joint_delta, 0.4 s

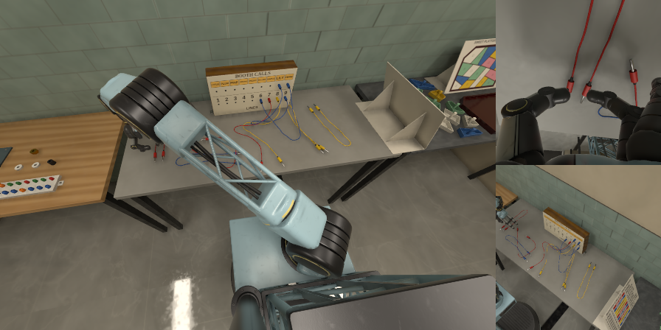R joints -53 56 -13 66 10 65 113, 633 591 55, -6 -9 -99, 30 -95 7, 27, tips 0 -26 158, 30 124 157, 0 24 160, -30 125 157. Torso joints 494. Base. Camera 8 194 781, 52 -8 -85, -14 -99 0

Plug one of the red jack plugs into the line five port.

R492519495484509496537499t500499500i500500500m500500500r500500501 B500500500
